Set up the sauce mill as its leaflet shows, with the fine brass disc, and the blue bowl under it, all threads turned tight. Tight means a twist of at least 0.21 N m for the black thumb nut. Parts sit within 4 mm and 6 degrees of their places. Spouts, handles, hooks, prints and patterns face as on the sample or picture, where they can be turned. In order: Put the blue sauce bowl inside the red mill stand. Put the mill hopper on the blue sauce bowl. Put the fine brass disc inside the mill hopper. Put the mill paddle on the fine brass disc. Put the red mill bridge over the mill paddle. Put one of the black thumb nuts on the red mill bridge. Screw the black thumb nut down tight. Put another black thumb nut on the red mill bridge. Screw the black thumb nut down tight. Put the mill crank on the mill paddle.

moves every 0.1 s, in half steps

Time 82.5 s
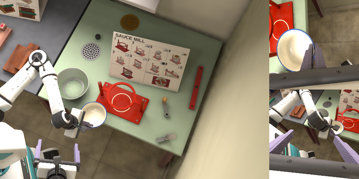C569 R431816317483567572595530494128e466834237 L455893353537592513473523406005e401833413

L537532490
L521512496501498498500
hold
L502498501
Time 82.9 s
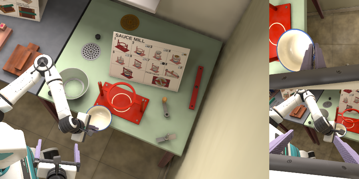C569 R431816317483567572595530494128e466834237 L460898351537592513476524406005e404835410

hold
L503498503
L512500512502500501500
L528502521
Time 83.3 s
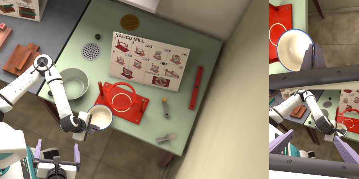C569 R431815317483567572595530494128e466834237 L462898353536592514476524406005e404835411

L541504531
L550504536
L553502540
L555502540503500499500
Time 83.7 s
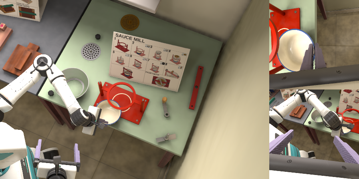C569 R431816317483567572595530494128e466834237 L473899360536592514475524406005e403836411

L555504540
L552504537
L548504535
L541506531
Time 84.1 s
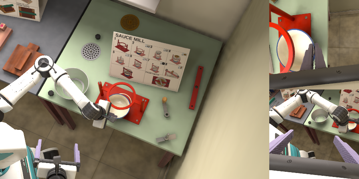C569 R431816317483567572595530494128e466834237 L484901368536592514475524406005e404837410

L525510517
L510512507
hold
hold
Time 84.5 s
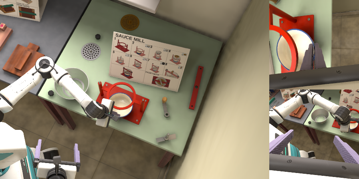C569 R431815317483567572595530494128e466834237 L486903370536592514475524406005e405838410

L498500499502500501500
hold
L500502500500500500510
L499502502500500500508
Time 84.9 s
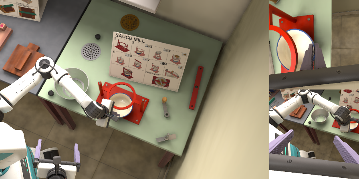C569 R431815317483567572595530494128e466834237 L486903370536592515475525406005e405838409

L499502502
hold
hold
hold
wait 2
